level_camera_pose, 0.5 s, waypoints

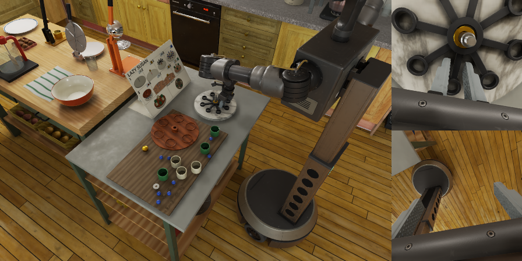R 635 638 1441, 0 100 0, 68 0 73, 110. L 157 1101 1190, -15 98 10, 55 0 83, 21. Base. Camera 1138, 0 75 67, 100 0 0
R659660610500600500568500573110 L539775548485598510555500583021 B500500500

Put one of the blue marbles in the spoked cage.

L536764534489599510567501574034
